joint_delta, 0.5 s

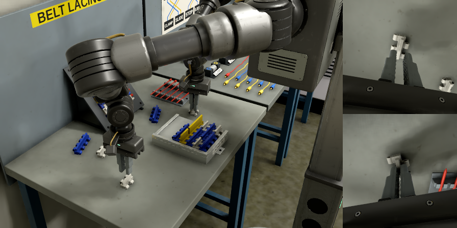R joints 78 6 -122 96 -58 -15 -103, 419 -74 28, 0 0 -100, 98 22 0, 5. L joints 83 54 -124 110 -54 -17 56, 398 385 58, 0 0 -100, 100 7 0, 14. Torso joints 904. Base. Camera -181 1057 815, 44 -71 -54, -85 -53 0

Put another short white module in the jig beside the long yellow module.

R537485524544462521573495 L498500500498502500498500 T501 B500500500
